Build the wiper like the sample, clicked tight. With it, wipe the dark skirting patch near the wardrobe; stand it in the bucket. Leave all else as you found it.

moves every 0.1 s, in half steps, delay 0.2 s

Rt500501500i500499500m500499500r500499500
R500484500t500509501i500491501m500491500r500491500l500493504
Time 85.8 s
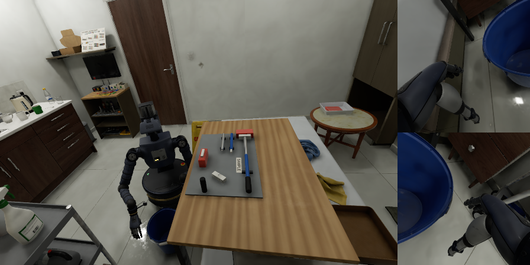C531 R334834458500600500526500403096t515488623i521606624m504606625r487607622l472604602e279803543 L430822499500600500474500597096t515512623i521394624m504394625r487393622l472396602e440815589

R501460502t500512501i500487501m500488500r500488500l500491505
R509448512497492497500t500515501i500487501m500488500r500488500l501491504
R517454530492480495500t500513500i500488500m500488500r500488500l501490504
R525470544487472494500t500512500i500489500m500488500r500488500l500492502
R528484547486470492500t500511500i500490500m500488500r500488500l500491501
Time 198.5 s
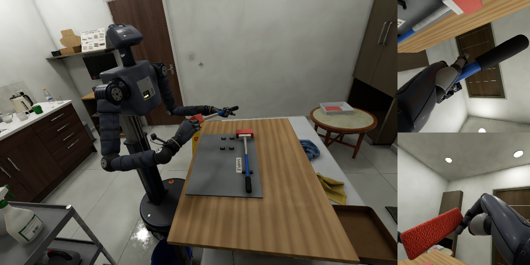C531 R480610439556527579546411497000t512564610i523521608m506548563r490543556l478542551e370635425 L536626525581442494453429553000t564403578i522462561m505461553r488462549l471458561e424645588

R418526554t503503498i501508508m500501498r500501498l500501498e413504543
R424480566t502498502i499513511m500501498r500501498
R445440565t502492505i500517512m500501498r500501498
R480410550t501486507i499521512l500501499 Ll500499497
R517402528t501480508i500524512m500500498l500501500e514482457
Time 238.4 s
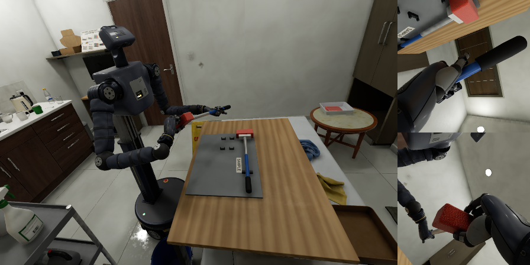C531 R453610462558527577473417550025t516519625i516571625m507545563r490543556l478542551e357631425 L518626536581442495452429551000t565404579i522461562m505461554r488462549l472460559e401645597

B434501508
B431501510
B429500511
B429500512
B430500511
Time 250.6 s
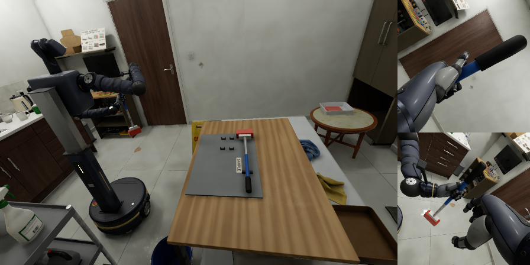C531 R340605627492599506424490564042t515508624i515585625m507543574r490540566l479539560e389581539 L314620657578474557560506421000t565403578i522461560m505461553r488462548l472462558e215636609

B509500505
B520500512
B532501519
B543501524
L498504511 B552501527
B558501531
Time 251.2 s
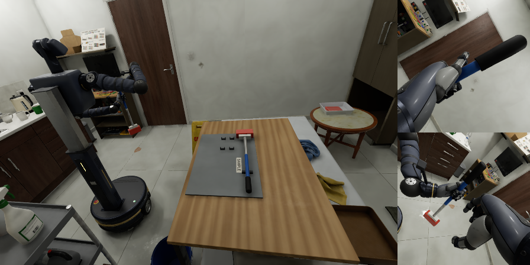C531 R337604640492599507421489560042t515508624i515585625m507543574r490540566l479539560e390581559 L310620669575473561564506423000t565403578i522461560m505461553r488462548l472462558e213636620

R498500501500498500500 B563502536
L497498499 B566502539
R497500503 B566502538
L497500503 B563502536
B559502534
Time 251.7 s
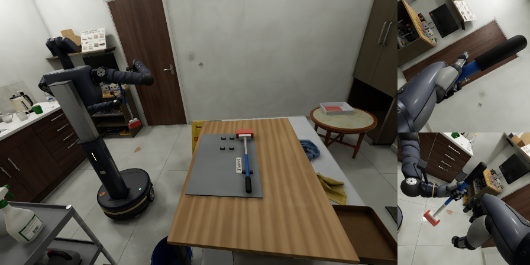C531 R326605683491599505414489549042t515508624i515585625m507543574r490540566l479539560e389581611 L296620709567474570573506432000t565403578i522461560m505461553r488462548l472462558e205636648

B552502530
B544501525
B533501518
R501498491 L502496493 B522501512
B511500506
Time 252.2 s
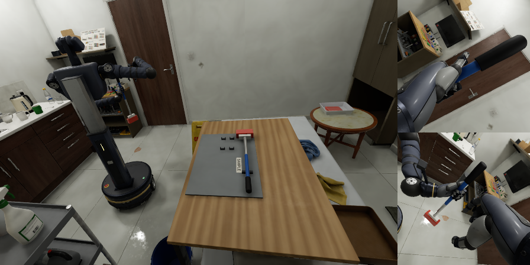C531 R312605720491599504409490539042t515508624i515585625m507543574r490540566l479539560e383581651 L279621742558474577580505441000t565403578i522461560m505461553r488462548l472462558e197636668

R503496490 B507500498
B512500492
B523500484
B535500476
R499504513 L499504513 B545499469
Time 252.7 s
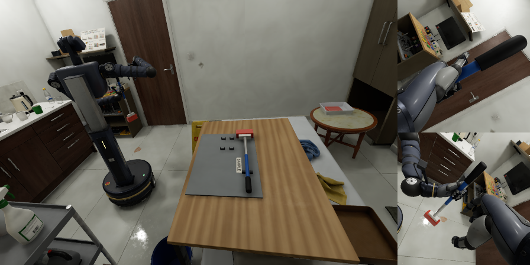C531 R311604725490599504408489539042t515508624i515585625m507543574r490540566l479539560e382581657 L278620747558473577580506441000t565403578i522461560m505461553r488462548l472462558e196636677

B553498463
B559498459
R503500497500502500500 B564498457
L502500499 B567497455
B568497454
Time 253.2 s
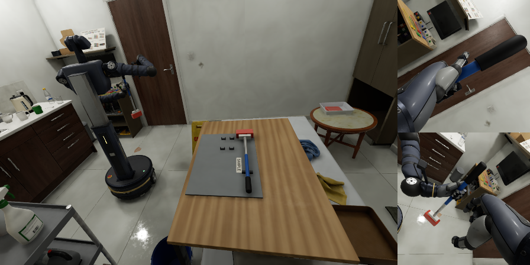C531 R320605745491599505414490550042t515508624i515585625m507543574r490540566l479539560e382581668 L289620770567474569573506431000t565403578i522461560m505461553r488462548l472462558e200636712

B566497456
B563497458
B558498461
B551498467
B543498472
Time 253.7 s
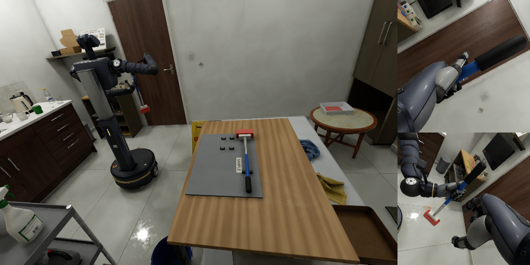C531 R335605767492599506424490564042t515508624i515585625m507543574r490540566l479539560e384582680 L310620797578474557560505420000t565403578i522461560m505461553r488462548l472462558e212636753

B534499478
B523499487
R496498495 L497496497 B512499493
hold
hold
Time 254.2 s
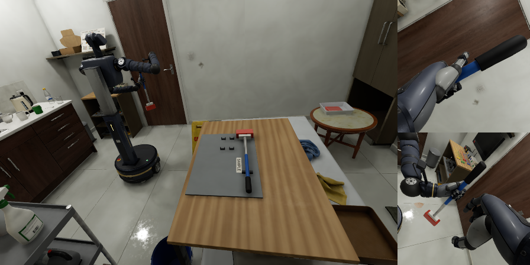C531 R345605778492599507430490571042t515508624i515585625m507543574r490540566l479539560e385581686 L322621810582474550553505415000t565403578i522461560m505461553r488462548l472462558e219636771

B501499499
B503499498
L501502504 B505499497
B505499497
B506499496
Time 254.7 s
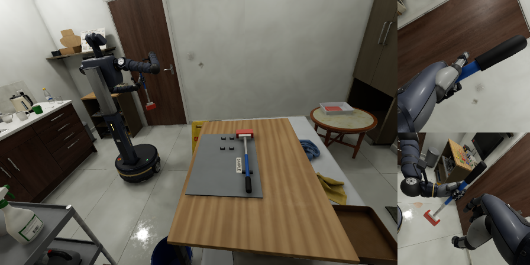C531 R345605778493599507430490571042t515508624i515585625m507543574r490540566l479539560e385581686 L322620810583474550553506415000t565403578i522461560m505461553r488462548l472462558e220636773

B507499496
B508499496
B508499496
B509499495
B510499494
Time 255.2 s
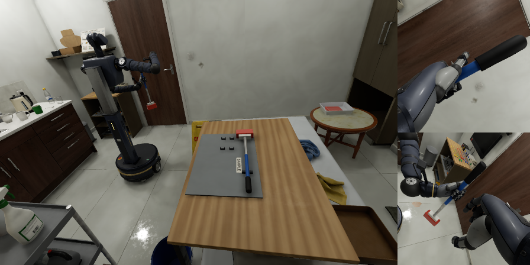C531 R347605780493599507431490572042t515508624i515585625m507543574r490540566l479539560e386581687 L325620812584474548551506414000t565403578i522461560m505461553r488462548l472462558e222636777

B510499494
B510499494
B511499494
B511500494
B511500495
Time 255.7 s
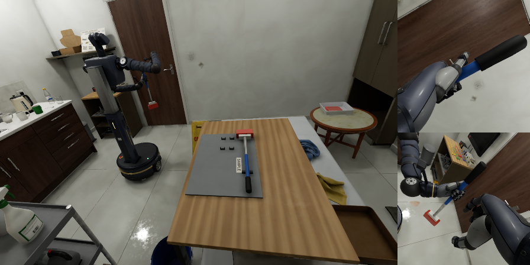C531 R350605782493599508433490574042t515508624i515585625m507543574r490540566l479539560e386581689 L329620816585474546549506413000t565403578i522461560m505461553r488462548l472462558e225636783

B511500494
B511499493
B510499493
B510500494
B509500494
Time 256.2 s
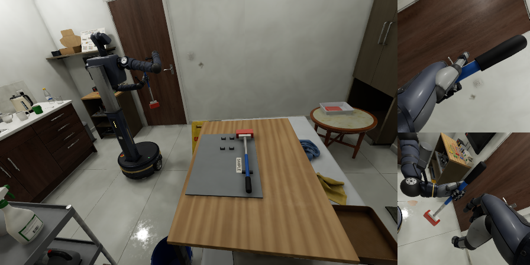C531 R353605786493599508435490575042t515508624i515585625m507543574r490540566l479539560e387581691 L333620820586474544547505412000t565403578i522461560m505461553r488462548l472462558e228636789

B509500494
B508499493
B508499494
B507500495
B506500497
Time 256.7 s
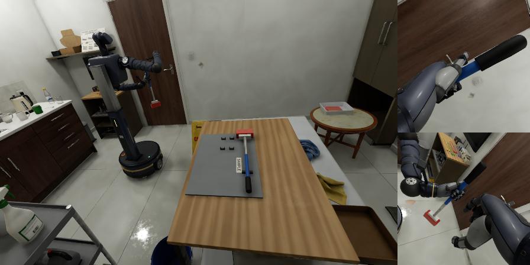C531 R356605788493599508437490577042t515508624i515585625m507543574r490540566l479539560e388581693 L337620823587474542545505411000t565403578i522461560m505461553r488462548l472462558e231636794

B504500497
B504500497
B503500497
B502500497
hold
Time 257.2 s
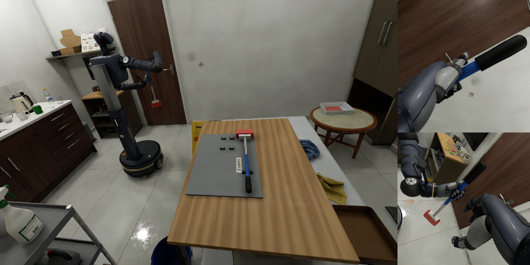C531 R357605790493599508438490578042t515508624i515585625m507543574r490540566l479539560e388581694 L338620824587474541544506410000t565403578i522461560m505461553r488462548l472462558e232636797

hold
hold
B501500499
hold
B502500499
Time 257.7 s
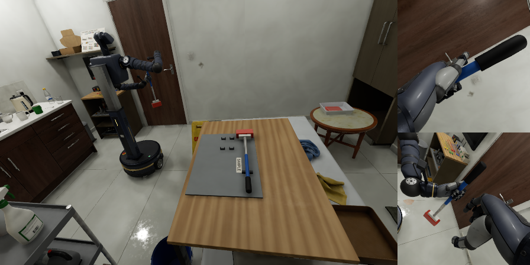C531 R358605790494599508438490578042t515508624i515585625m507543574r490540566l479539560e388581694 L339620824587474541544506410000t565403578i522461560m505461553r488462548l472462558e232636797

B502500499
B503500498
hold
B503500498
B503500498
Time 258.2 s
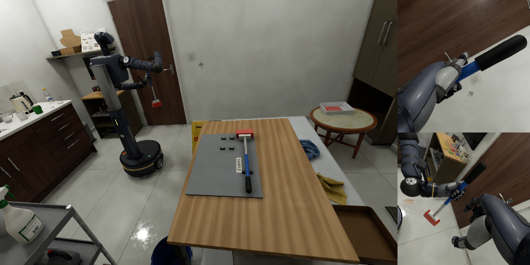C531 R358605790494599508438490578042t515508624i515585625m507543574r490540566l479539560e389581694 L340620825588474540543506410000t565403578i522461560m505461553r488462548l472462558e233636798

B504500498
B504500498
B504500497
B504500497
B505500497
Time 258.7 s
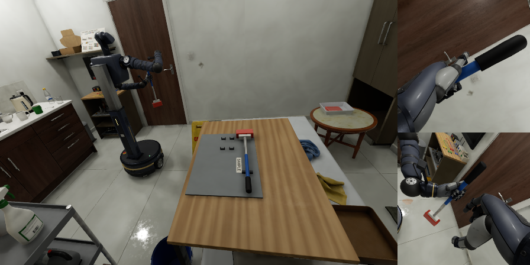C531 R360605791494599508439490579042t515508624i515585625m507543574r490540566l479539560e389581695 L341620826588474540542506410000t565403578i522461560m505461553r488462548l472462558e234636801

B505500497
B505500497
B505500497
B505500497
B505500496
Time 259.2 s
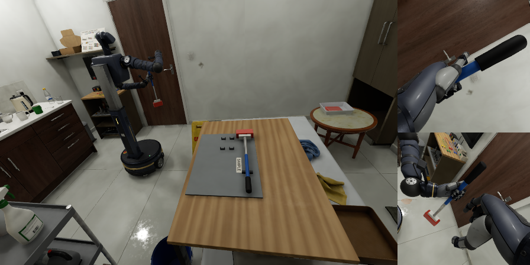C531 R361605792494599508440490579042t515508624i515585625m507543574r490540566l479539560e389581696 L343620828588474539541506409000t565403578i522461560m505461553r488462548l472462558e236636803

B505500496
B506500496
B506500497
B506500497
B505500497
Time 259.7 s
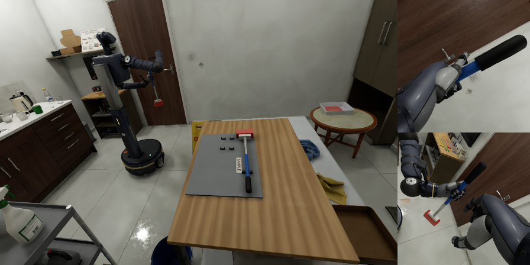C531 R363605793494599508441490580042t515508624i515585625m507543574r490540566l479539560e390581697 L345620829589474537540506409000t565403578i522461560m505461553r488462548l472462558e238636806

B505500496
B505499496
B506499496
B505500497
B505500497
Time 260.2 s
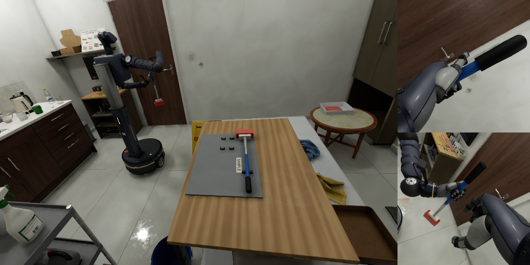C531 R365605795494599508442490581042t515508624i515585625m507543574r490540566l479539560e390581698 L347620830589474536539506408000t565403578i522461560m505461553r488462548l472462558e240636809

B505500497
B505500497
B504500497
B504500497
B504500497
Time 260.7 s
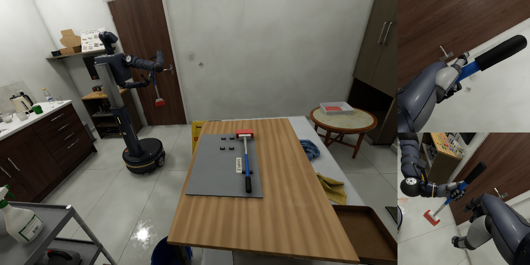C531 R366605796494599508443490582042t515508624i515585625m507543574r490540566l479539560e391581699 L349620832590474535538506408000t565403578i522461560m505461553r488462548l472462558e242636812

B504500497
B504500497
hold
B503500498
hold
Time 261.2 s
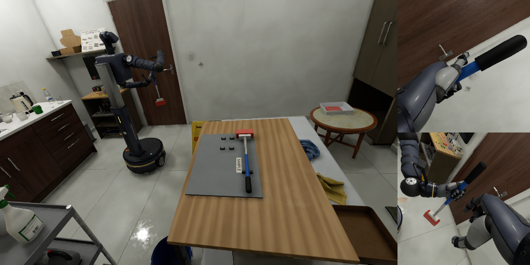C531 R368605797494599508444490582042t515508624i515585625m507543574r490540566l479539560e391581699 L351620833590474534537506407000t565403578i522461560m505461553r488462548l472462558e243636814

B502500498
B502500499
hold
hold
hold
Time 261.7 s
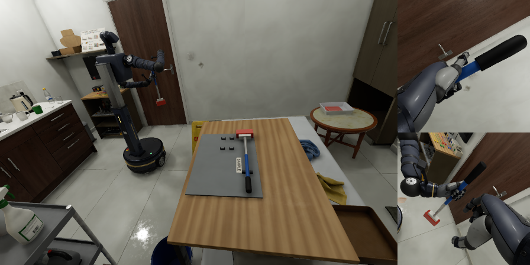C531 R368605798494599508444490582042t515508624i515585625m507543574r490540566l479539560e391581700 L352620834590474534536506407000t565403578i522461560m505461553r488462548l472462558e244636815

B501500499
B505499496
B514499491
B525499485
B536499479
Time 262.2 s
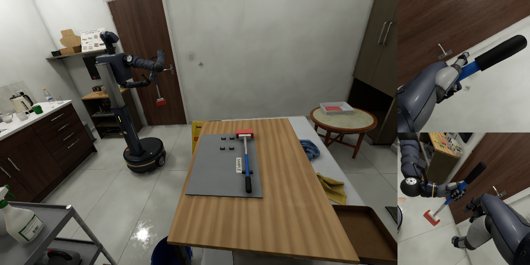C531 R369605797494599509445490583042t515508624i515585625m507543574r490540566l479539560e391581700 L353620833591473533535506407000t565403578i522461560m505461553r488462548l472462558e246636818

L505502507 B546499474
B554498468
B560498462
R502500499 L502500499 B564498459
B566497458
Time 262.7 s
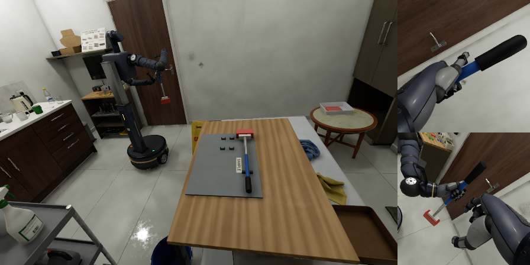C531 R384605807495599509454490588042t515508624i515585625m507543574r490540566l479539560e396581708 L372620845594474523525505403000t565403578i522461560m505461553r488462548l472462558e266636842

B567497455
B565497457
B561498461
B556498464
B548498469
